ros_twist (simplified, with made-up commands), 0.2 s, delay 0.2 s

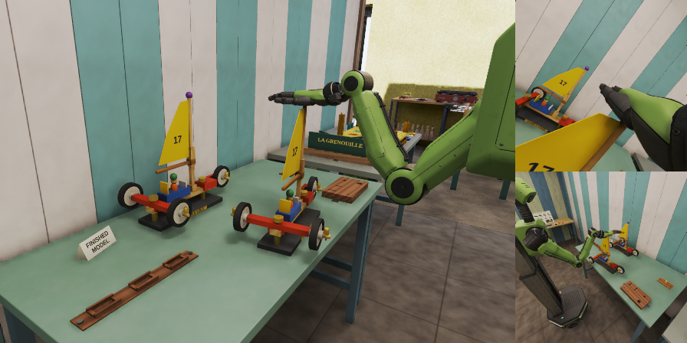R 626 -126 326, 47 3 -88, 88 6 47, 29, tips 55 104 74, 27 143 97, 5 153 102, -17 145 97. Base. Camera 22 689 493, 64 -71 -31, -74 -68 3

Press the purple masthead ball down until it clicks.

twist: {linear: {x: -0.004, y: -0.002, z: 0.011}, angular: {x: 0.00, y: 0.00, z: 0.00}}
gripper: {position: 0.030}
thumb: {thumb_x: 0.000, thumb_y: 0.000, thumb_z: 0.000}
index: {index_x: 0.000, index_y: 0.000, index_z: 0.000}
middle: {middle_x: 0.000, middle_y: 0.000, middle_z: 0.000}
ring: {ring_x: 0.000, ring_y: 0.000, ring_z: 0.000}
cmd_vel: {linear: {x: 0.000, y: 0.000}, angular: {z: 0.00}}
